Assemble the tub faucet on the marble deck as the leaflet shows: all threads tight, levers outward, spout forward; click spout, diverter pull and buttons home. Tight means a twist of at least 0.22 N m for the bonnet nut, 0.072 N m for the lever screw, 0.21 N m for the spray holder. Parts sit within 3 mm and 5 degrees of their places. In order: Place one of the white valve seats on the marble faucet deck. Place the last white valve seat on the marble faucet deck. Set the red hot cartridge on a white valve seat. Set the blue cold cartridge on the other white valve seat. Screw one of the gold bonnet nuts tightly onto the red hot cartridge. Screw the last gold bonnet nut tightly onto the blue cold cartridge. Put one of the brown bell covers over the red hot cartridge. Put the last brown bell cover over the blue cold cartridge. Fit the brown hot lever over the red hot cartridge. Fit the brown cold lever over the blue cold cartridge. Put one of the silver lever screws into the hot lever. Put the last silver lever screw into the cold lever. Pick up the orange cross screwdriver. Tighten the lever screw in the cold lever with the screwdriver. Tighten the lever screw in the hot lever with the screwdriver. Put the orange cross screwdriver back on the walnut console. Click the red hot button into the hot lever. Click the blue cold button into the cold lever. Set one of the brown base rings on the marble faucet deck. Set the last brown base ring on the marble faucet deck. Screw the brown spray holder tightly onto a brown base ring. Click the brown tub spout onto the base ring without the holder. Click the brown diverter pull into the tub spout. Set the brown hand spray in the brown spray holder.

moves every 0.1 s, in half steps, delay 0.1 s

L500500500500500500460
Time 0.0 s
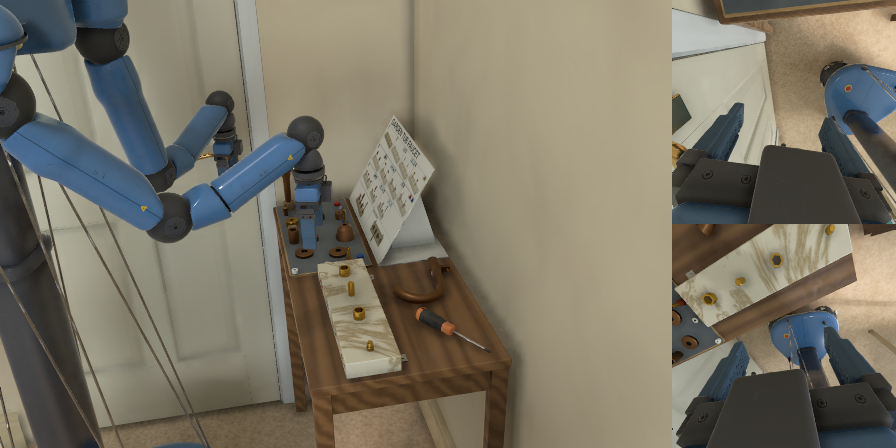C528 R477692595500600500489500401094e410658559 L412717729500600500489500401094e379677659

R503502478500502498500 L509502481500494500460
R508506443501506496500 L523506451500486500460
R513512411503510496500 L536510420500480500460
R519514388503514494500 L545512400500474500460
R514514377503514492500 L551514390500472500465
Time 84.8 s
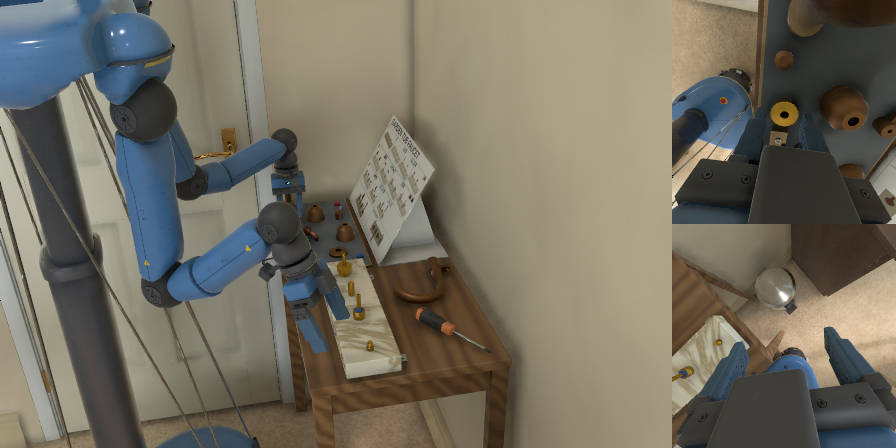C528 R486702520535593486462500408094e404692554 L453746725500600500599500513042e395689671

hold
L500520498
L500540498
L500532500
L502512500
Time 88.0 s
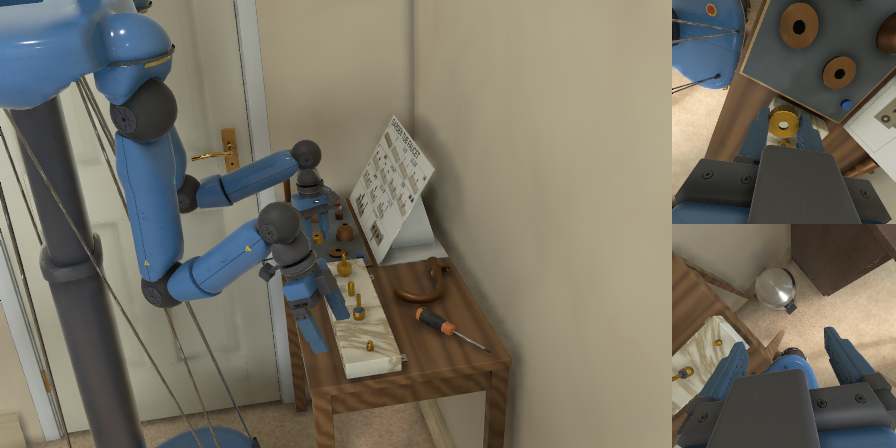C528 R486702520535593486462500408094e404692554 L476730656505600496587497549036e395690656

L539486385494482499500
L539486385494482499500
L539484385496482497500
L539484385496482497500
L539484385494482499500
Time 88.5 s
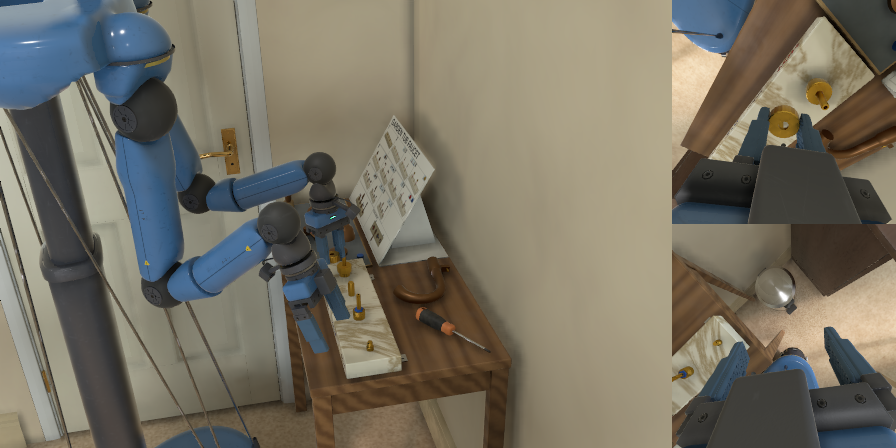C528 R486702520535593486462500408094e404692554 L486726624508600494578498563036e405687649

L539486386494482499500
L536488392496484497500
L526500417496488497500
L518512446496492499500
L510510475
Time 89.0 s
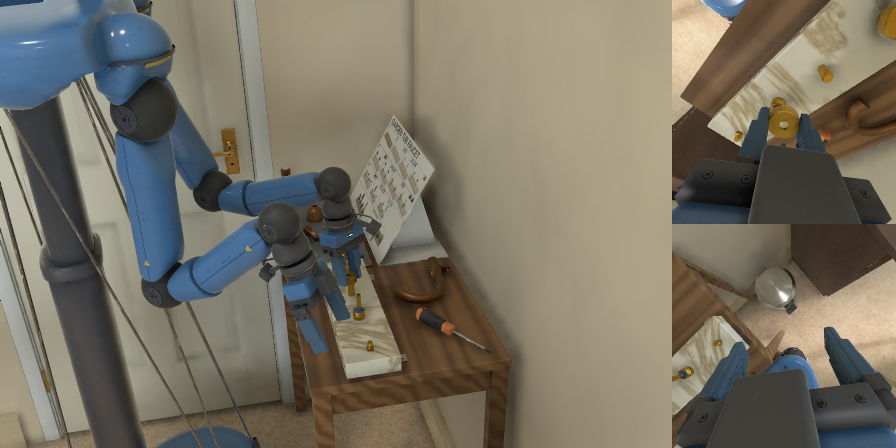C528 R486702520535593486462500408094e404692554 L495724597509599492568500573036e418681637

hold
hold
hold
L512506488
L524514477
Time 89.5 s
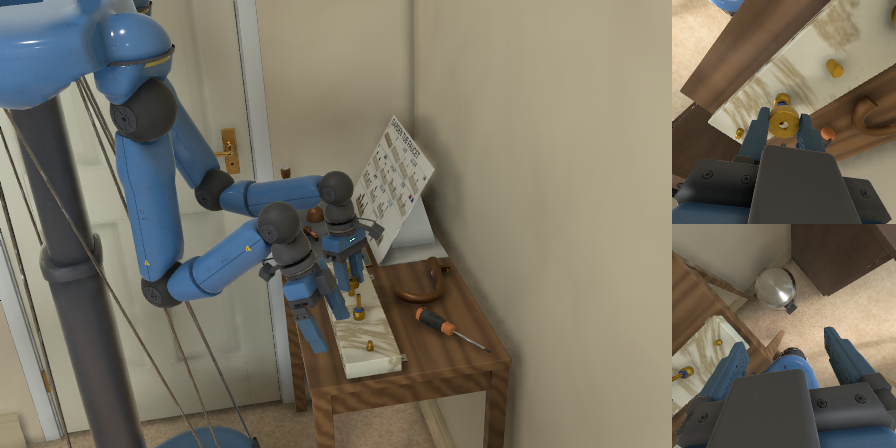C528 R486702520535593486462500408094e404692554 L496725595509599491568501574036e419680635

L519522483
L509530493
L502522498
L500508500
L500502500
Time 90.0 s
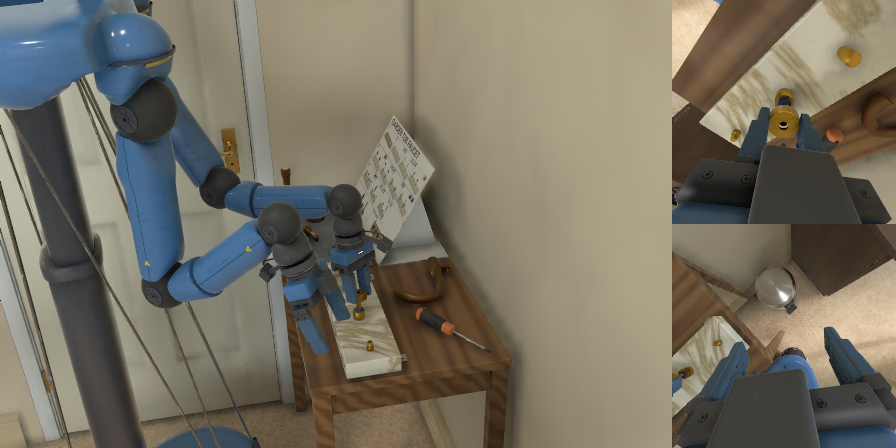C528 R486702520535593486462500408094e404692554 L500731592509599491568500574036e422677633

L500500498
L503500496
hold
L502500498502498500500
L502498498504498503500
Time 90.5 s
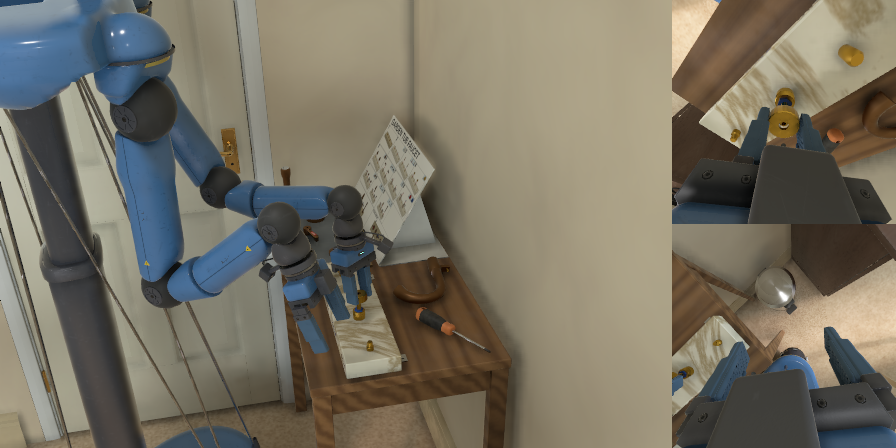C528 R486702520535593486462500408094e404692554 L500732592509599491568500574036e423677633

L500498498505500507500
L500498500507500509500
L500500502509500509500
L498502502509500507500
L498502502505500507500
